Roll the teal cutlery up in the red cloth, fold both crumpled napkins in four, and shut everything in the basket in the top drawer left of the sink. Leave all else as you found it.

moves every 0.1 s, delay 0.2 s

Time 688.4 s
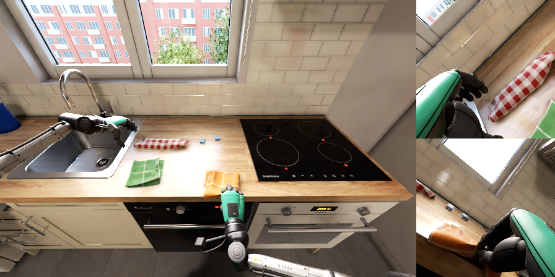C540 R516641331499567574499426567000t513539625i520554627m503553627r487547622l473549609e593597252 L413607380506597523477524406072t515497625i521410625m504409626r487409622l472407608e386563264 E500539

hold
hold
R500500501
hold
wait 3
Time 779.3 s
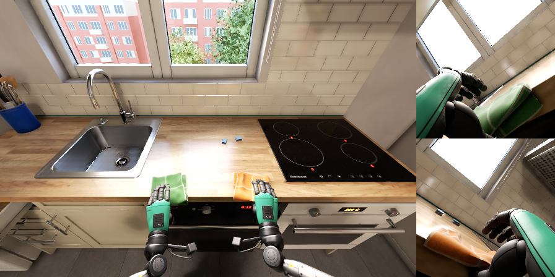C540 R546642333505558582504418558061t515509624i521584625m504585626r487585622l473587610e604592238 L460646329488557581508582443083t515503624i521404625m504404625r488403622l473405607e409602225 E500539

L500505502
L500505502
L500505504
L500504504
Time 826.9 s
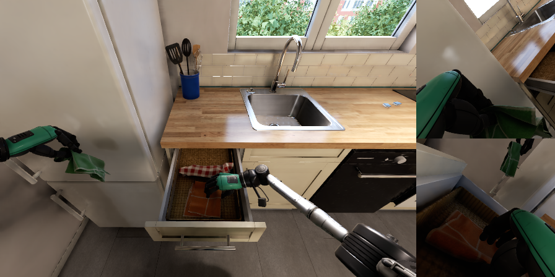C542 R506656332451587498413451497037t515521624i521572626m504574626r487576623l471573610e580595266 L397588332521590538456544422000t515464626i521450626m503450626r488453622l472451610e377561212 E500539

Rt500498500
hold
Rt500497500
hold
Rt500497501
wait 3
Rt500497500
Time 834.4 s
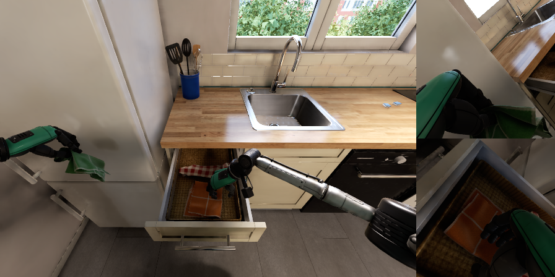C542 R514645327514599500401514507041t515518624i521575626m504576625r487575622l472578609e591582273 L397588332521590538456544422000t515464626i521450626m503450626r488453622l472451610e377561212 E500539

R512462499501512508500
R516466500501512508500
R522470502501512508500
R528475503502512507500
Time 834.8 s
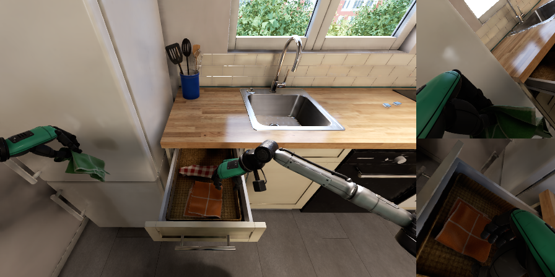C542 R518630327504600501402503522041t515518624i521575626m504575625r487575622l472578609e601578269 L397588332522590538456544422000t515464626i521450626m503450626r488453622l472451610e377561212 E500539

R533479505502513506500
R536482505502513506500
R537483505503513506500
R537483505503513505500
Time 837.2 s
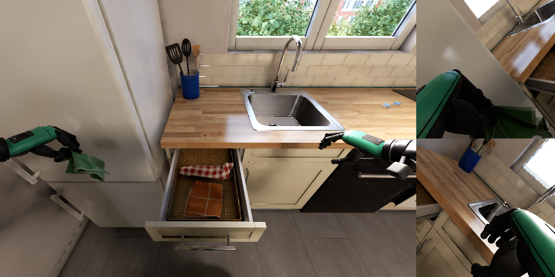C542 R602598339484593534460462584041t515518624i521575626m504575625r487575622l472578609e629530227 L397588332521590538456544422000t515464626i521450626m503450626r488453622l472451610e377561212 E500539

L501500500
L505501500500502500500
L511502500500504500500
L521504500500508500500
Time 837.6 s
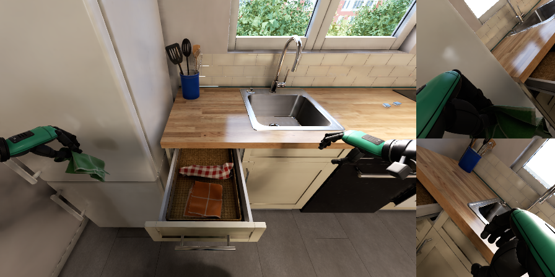C542 R602598339484593534460462584041t515518624i521575626m504575625r487575622l472578609e629530227 L397588332521590538456544422000t515464626i521450626m503450626r488453622l472451610e377561212 E500539

L530505500500511499500
L537507500501513499500
L539507500501514499500e496494515
L540508500501515499500e495490518
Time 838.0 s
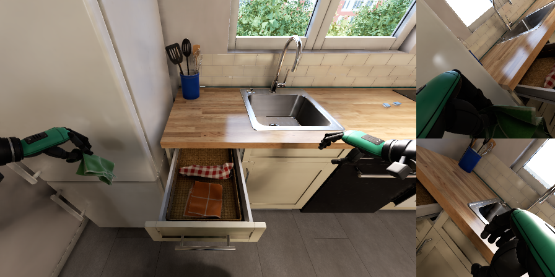C542 R602598339484593534460462584041t515518624i521575626m504575625r487575622l472578609e629530227 L407590332526590536447544428000t515464626i521450626m503450626r488453622l472451610e377561215 E500539

L540508501500515499500e494487522
L541508501501514499500e495486524
L540507501501514499500e497489526
L538507500501514499500e502504524
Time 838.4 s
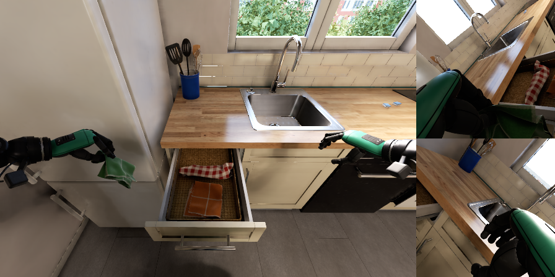C542 R602598339484593534460462584041t515518624i521575626m504575625r487575622l472578609e629530227 L423594332534589530434545440000t515464626i521450626m503450626r488453622l472451610e375557222 E500539

L537507501501514499500e508523523
L539508501500514498500e512532522
L541508501500513498500
R500499500 L541509500501513499500
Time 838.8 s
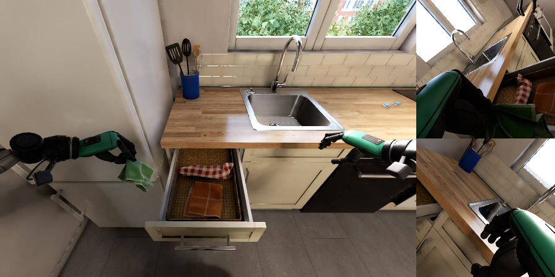C542 R602598339484593534460462584041t515518624i521575626m504575625r487575622l472578609e629530227 L439597332540589524424546455000t515464626i521450626m503450626r488453622l472451610e375558232 E500539

L541510500501512499500
L540510500501512499500
L540511501500512498500
L539511500500512498500
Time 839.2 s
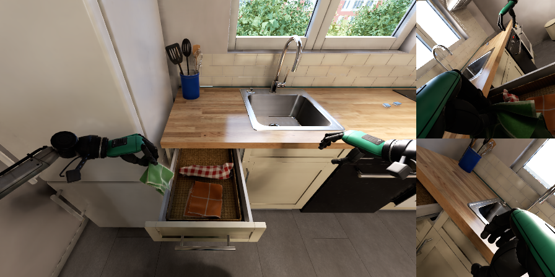C542 R602598339484593534460462584041t515518624i521575626m504575625r487575622l472578609e629530227 L456601332545588516418548470000t515464626i521450626m503450626r488453622l472451610e381571241 E500539

L539511500501511498500
L539511500501511498500
L539511501501511498500
L536513500500510499500e523511521
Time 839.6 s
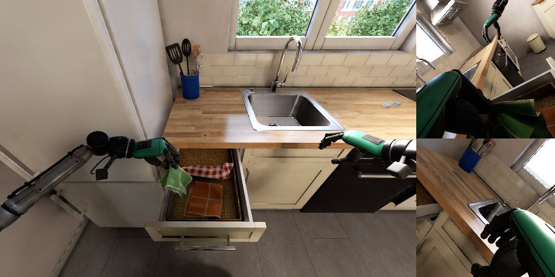C542 R602598339484593534460462584041t515518624i521575626m504575625r487575622l472578609e629530227 L473606332549587509415550484000t515464626i521450626m503450626r488453622l472451610e391580251 E500539

L532515500500508499500
L527518500500505499500
L522521500501503498500
L519523500
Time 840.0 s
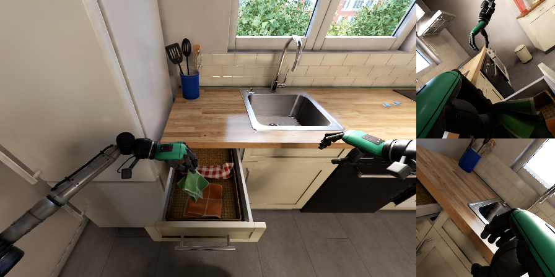C542 R602598339484593534460462584041t515518624i521575626m504575625r487575622l472578609e629530227 L487611332552586502414552496000t516464626i521450626m503450626r488453622l472451610e401585259 E500539

L517523499500501498500
L517522499
L515521500500501499500
L512516500
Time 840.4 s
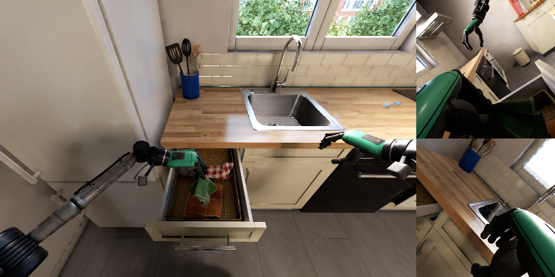C542 R602598339484593534460462584041t515518624i521575626m504575625r487575622l472578609e629530227 L495621332554584501416554498000t516464626i521450626m503450626r488453622l472451610e408590262 E500539

L507511500
L503505500
hold
hold
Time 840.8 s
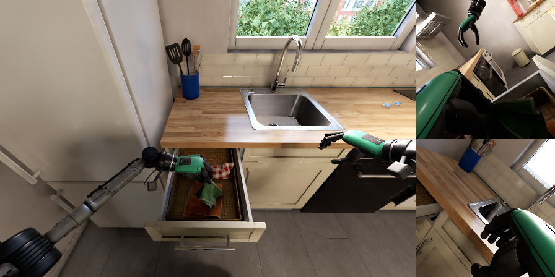C542 R602598339484593534460462584041t515518624i521575626m504575625r487575622l472578609e629530227 L499627332554584500416554499000t516464626i521450626m503450626r488453622l472451610e413593262 E500539

hold
hold
L500500500500501499500
hold
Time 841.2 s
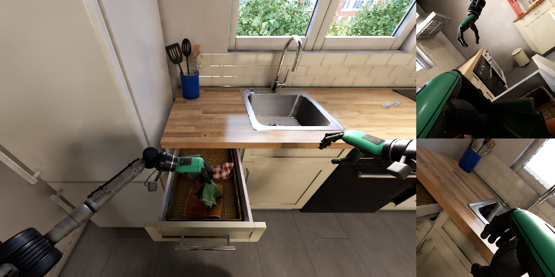C542 R602598339484593534460462584041t515518624i521575626m504575625r487575622l472578609e629530227 L499627332554584501416554499000t516464626i521450626m503450626r488453622l472451610e413593262 E500539

hold
hold
L504495500500500501500
L509489500500500503500
L515481500501500504500
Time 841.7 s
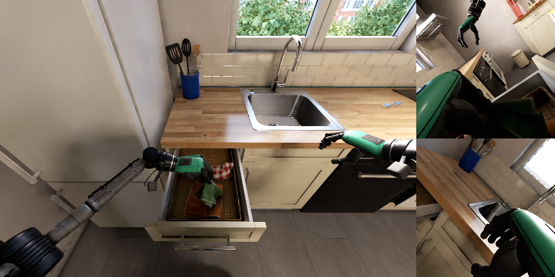C542 R602598339484593534460462584041t515518624i521575626m504575625r487575622l472578609e629530227 L499627332555584500416555499000t516464626i521450626m503450626r488453622l472451610e413593262 E500539

L521474500501500506500
L527471500500500507500e503487519
L530471500500500507500
L534477500500500506500
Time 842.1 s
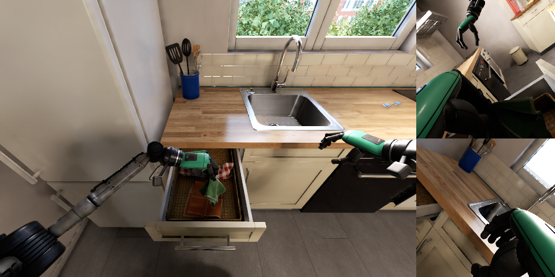C542 R602598339484593534460462584041t515518624i521575626m504575625r487575622l472578609e629530227 L505621332550587501413550500000t516464626i521450626m503450626r488453622l472451610e414591266 E500539

L538482500500500506500
L541487500500500506500
L542490500501500506500
L542492500501500506500
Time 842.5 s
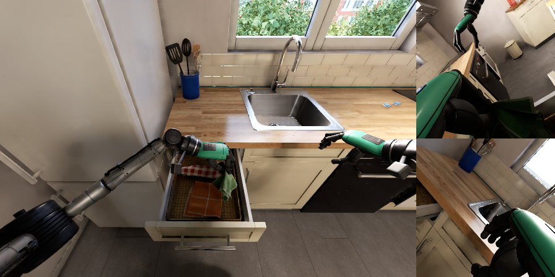C542 R602598339484593534460462584041t515518624i521575626m504575625r487575622l472578609e629530227 L518611332541591500409541499000t516464626i521450626m503450626r488453622l472451610e420586275 E500539

L541493500500500506500
L538496500500500506500
L535500500501500506500
L530505499501500505500
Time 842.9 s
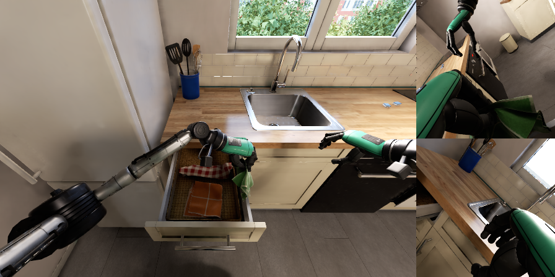C542 R602598339484593534460462584041t515518624i521575626m504575625r487575622l472578609e629530227 L535608333533594500406533500000t516464626i521450626m503450626r488453622l472451610e432582283 E500539

L524510499500500504500
L515515500
L509520500501500501500
L503523500e504504497
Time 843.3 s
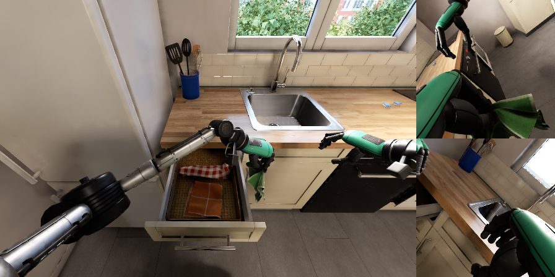C542 R602598339484593534460462584041t515518624i521575626m504575625r487575622l472578609e628530227 L546609332527596500404527500000t516464626i521450626m503450626r488453622l472451610e444579287 E500539

L501522499
L499517500
L500511500
L500505500
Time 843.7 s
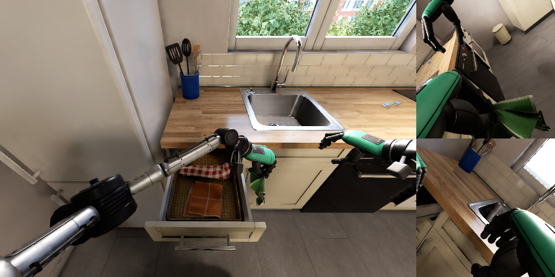C542 R602598339484593534460462584041t515518624i521575626m504575625r487575622l472578609e629530227 L550619333525597500403525500000t516464626i521450626m503450626r488453622l472451610e447581286 E500539

hold
hold
L499500500
hold
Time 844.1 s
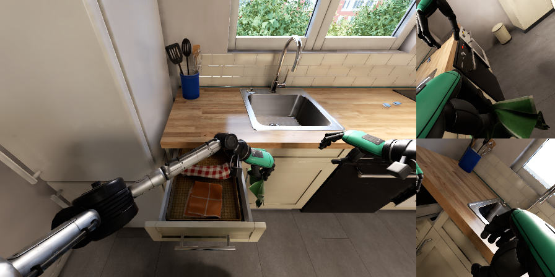C542 R602598339484593534460462584041t515518624i521575626m504575625r487575622l472578609e629530227 L550622333525597500403525500000t516464626i521450626m503450626r488453622l472451610e448582285 E500539

hold
hold
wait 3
L497501500
L494503500500499499500
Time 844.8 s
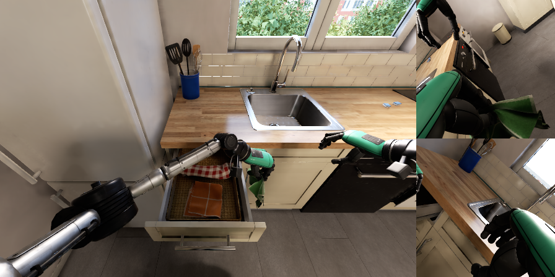C542 R602598339484593534460462584041t515518624i521575626m504575625r487575622l472578609e629530227 L550622333525597500403525500000t516464626i521450626m503450626r488453622l472451610e448582285 E500539

L489507500499499497500
L485510500499499495500
L482511500500500494500
L480511499500500494500
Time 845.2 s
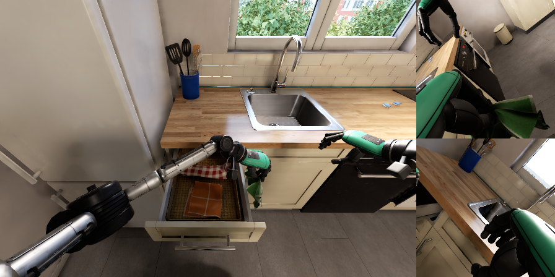C542 R602598339484593534460462584041t515518624i521575626m504575625r487575622l472578609e629530227 L547624333528596500404528499000t516464626i521450626m503450626r488453622l472451610e445583284 E500539

L478510499500500493500
L477510499500500493500
L477510500500500493500
L478510500499500493500
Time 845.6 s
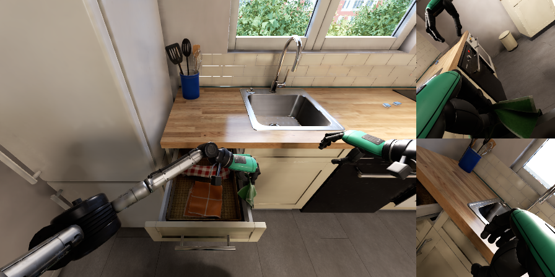C542 R602598339484593534460462584041t515518624i521575626m504575625r487575622l472578609e629530227 L539628332536593500407536499000t516464626i521450626m503450626r488453622l472451610e438588279 E500539

L478510500499500493500
L478511500500500494500
L478511500500500495500
L479511500500500495500
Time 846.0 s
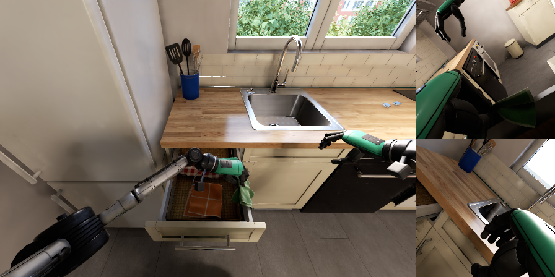C542 R602598339484593534460462584041t515518624i521575626m504575625r487575622l472578609e629530227 L530632332545589500411545499000t516464626i521450626m503450626r488453622l472451610e433592273 E500539

L479510500500500495500
L479510500500500496500
L478509499
L477509500500500498500
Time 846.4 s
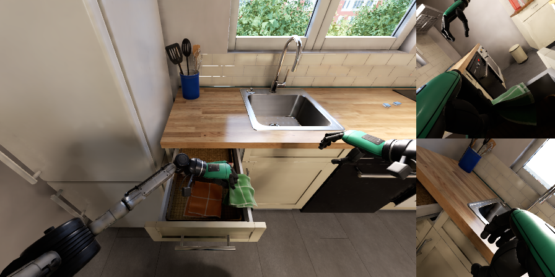C542 R602598339484593534460462584041t515518624i521575626m504575625r487575622l472578609e629530227 L522636332552586501414552499000t516464626i521450626m503450626r488453622l472451610e429595268 E500539

L478508500e490500495
L478509500499501498500e491499496
L478508500499501498500e491500496
L478509499500500498500e492501494
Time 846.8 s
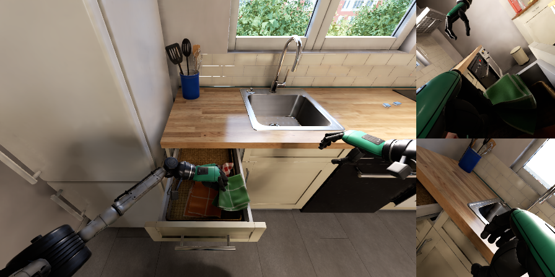C542 R602598339484593534460462584041t515518624i521575626m504575625r487575622l472578609e629530227 L513640332554584501416554499000t516464626i521450626m503450626r488453622l472451610e425596265 E500539

L478508500
L478507500500500499500
L477508500
L478509499
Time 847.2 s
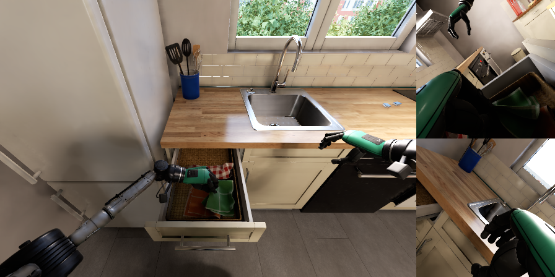C542 R602598339484593534460462584041t515518624i521575626m504575625r487575622l472578609e629530227 L504643332556583501417556499000t516464626i521450626m503450626r488453622l472451610e422596263 E500539

L479508500
L479508500
L479508500500500501500
L482507500500500502500
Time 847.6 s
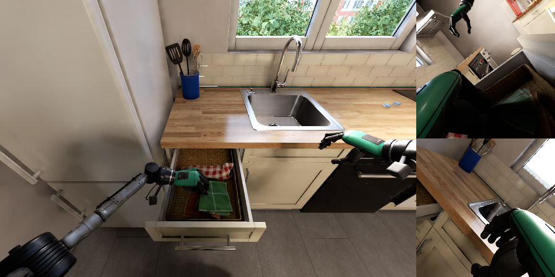C542 R602598339484593534460462584041t515518624i521575626m504575625r487575622l472578609e629530227 L495647332556583500417556499000t516464626i521450626m503450626r488453622l472451610e419596261 E500539

L487506500
L491504500
L496502500500501501500
hold
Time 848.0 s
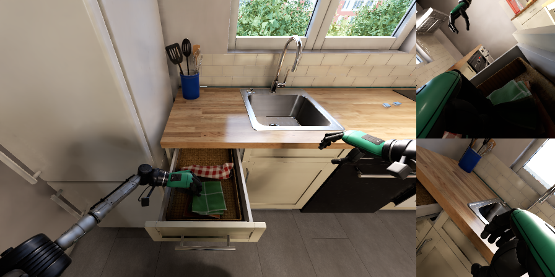C542 R602598339484593534460462584041t515518624i521575626m504575625r487575622l472578609e629530227 L488650332555584500416555499000t516464626i521450626m503450626r488453622l472451610e417596261 E500539

hold
hold
hold
hold
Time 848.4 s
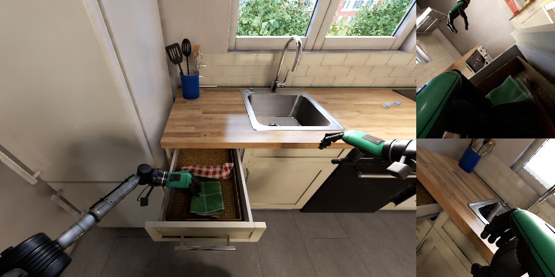C542 R602598339484593534460462584041t515518624i521575626m504575625r487575622l472578609e629530227 L487650332554584500416554499000t516464626i521450626m503450626r488453622l472451610e417596261 E500539

hold
Lt502475490i498512495m501505497r499498500l499498500
L499500500500499502500t500492496i500495501m501493500r499489501l497489501
L499500500500499503500t500512499i500481501m501481500r499478502l499476501
L500501499500500503500t500519499i501477500m500477501r500478500l501475500
L500501500500500503500t500522500i500481499m500484499r501486499
L500501500500500503500t500511500i500489499m500490499r501492499l502493499
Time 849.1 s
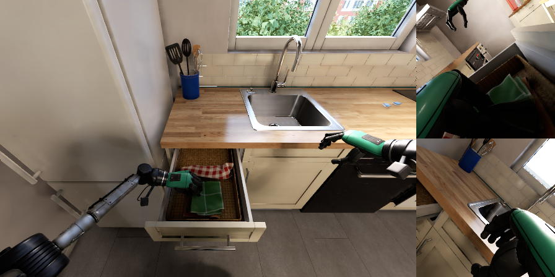C542 R602598339484593534460462584041t515518624i521575626m504575625r487575622l472578609e629530227 L487650332552586500414552499013t515467624i521439627m504438626r487437623l470434611e416596261 E500539

L500500500500500503500i500496499m500496499r500494499l501497499
hold
hold
Lr500499500
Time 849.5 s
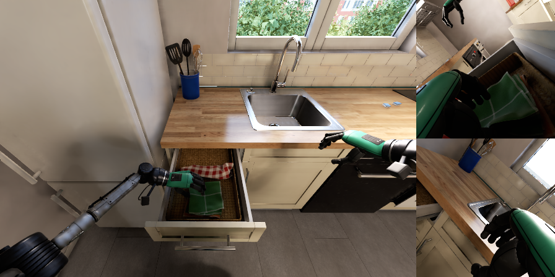C542 R602598339484593534460462584041t515518624i521575626m504575625r487575622l472578609e629530227 L487651332548588500412548499044t515483624i521424625m504424625r487425622l473422609e416595261 E500539

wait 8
L499499500500500501500
L497499500500500503500
L494498500501500506500
L492497500501500509500
L491494501500500511500
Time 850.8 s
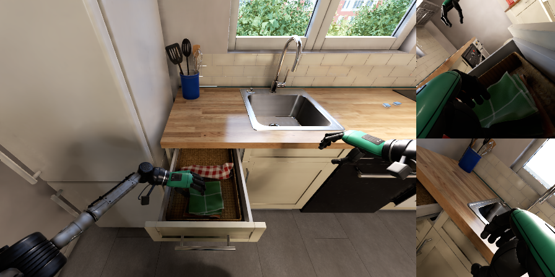C542 R602598339484593534460462584041t515518624i521575626m504575625r487575622l472578609e629530227 L487651332547588500412547499044t515483625i521424625m504424625r487423621l473421609e415595261 E500539

L491493500500500513500e485487506
L492489500500500514500
L493486500500500514500
L495481500500500513500
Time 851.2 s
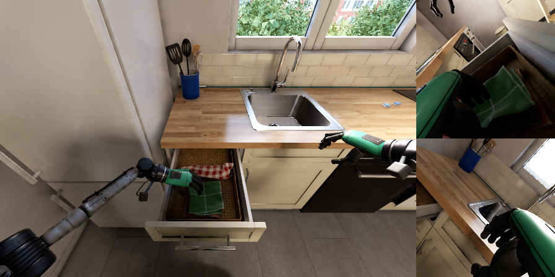C542 R602598339484593534460462584041t515518624i521575626m504575625r487575622l472578609e629530227 L483649332533594501406533499044t515483625i521424625m504424625r487423621l473421609e410591262 E500539

L497478500500500512500
L499476500500500511500
L499477501500500509500
L500482500500500507500
